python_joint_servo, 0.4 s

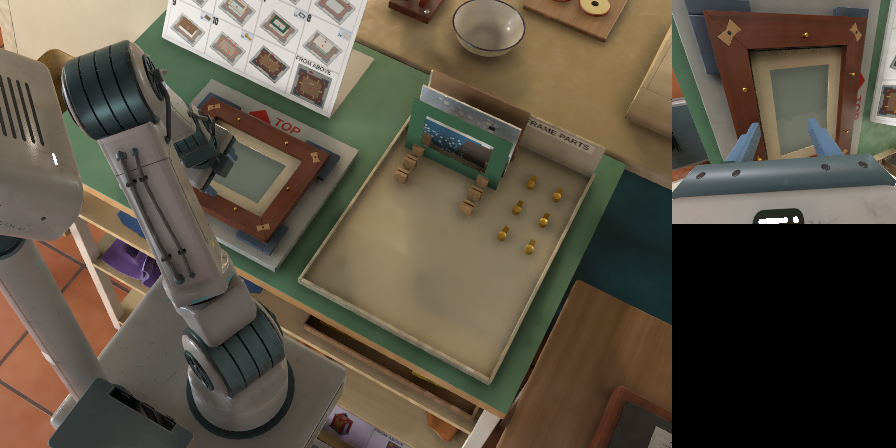R joints -70 30 -28 131 -6 8 -37, 397 264 72, 34 0 -94, 94 -2 34, 65. Torso joints 581. Base. Camera -280 -302 1319, 47 23 -85, 49 -87 4
arm.servo_j([-1.219, 0.522, -0.493, 2.292, -0.106, 0.134, -0.638])
arm.gripper.move(0.065)
torso.move(0.581)
base.move(0.000, 0.000, 0.000)

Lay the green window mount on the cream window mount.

arm.servo_j([-1.129, 0.323, -0.500, 2.252, -0.151, 0.350, -0.751])
